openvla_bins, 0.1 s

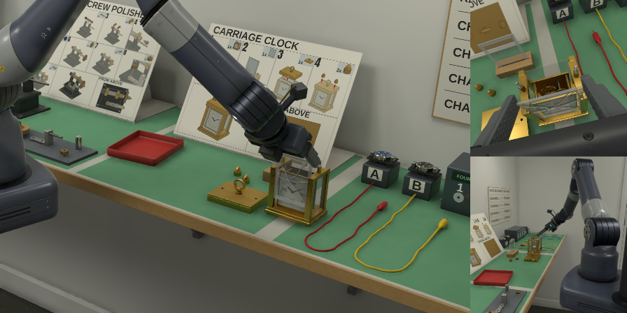R 114 -3 1521, 37 37 85, 84 25 -48, 79. Camera 697, 6 -93 -37

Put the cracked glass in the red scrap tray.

129 120 124 128 128 128 169
